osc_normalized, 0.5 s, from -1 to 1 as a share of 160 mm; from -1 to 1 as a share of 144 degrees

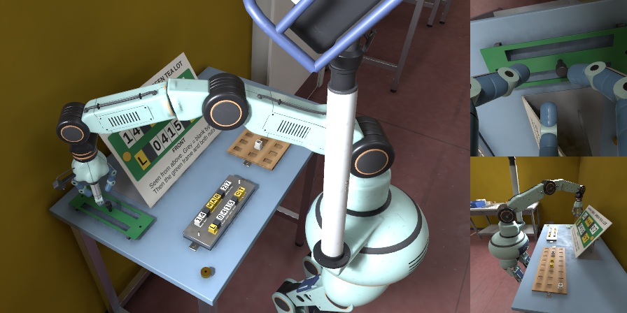R 466 488 132, 0 0 -100, 89 -45 0, 41, tips 0 -29 147, 24 14 146, -25 14 147. Base. Camera -329 809 1049, 48 -52 -71, -74 -68 0

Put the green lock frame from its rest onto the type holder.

[0.109, -0.133, -0.296, -0.001, 0.001, -0.319, 0.42, 0.000, 0.000, 0.000, 0.000, 0.000, 0.000, 0.000, 0.000, 0.000, 0.000, 0.000, 0.000]
